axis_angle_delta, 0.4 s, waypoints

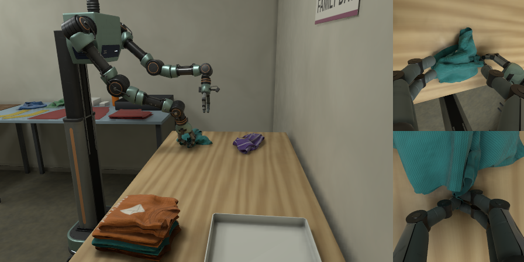R 554 -53 23, 15 36 -92, 99 -5 14, 0, tips 0 -5 142, 12 6 145, -12 7 145. L 625 121 184, 0 -35 -94, -1 -94 35, 69, tips 0 44 145, 12 -42 146, -12 -42 146. Base. Camera 874 -1634 565, -16 95 -28, 99 16 -3

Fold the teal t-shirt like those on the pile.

right position: 0.2 -2.8 1.6; rotation: 1.00 0.09 -0.03 1.9; thumb: 0.0 1.6 -0.9; index: 0.0 -1.5 -0.7; middle: 0.0 -1.5 -0.7
left position: 0.0 -0.1 0.0; gripper: 7.0; thumb: 0.0 0.0 0.0; index: 0.0 0.0 0.0; middle: 0.0 0.0 0.0
base: 0.0 0.0 0.0
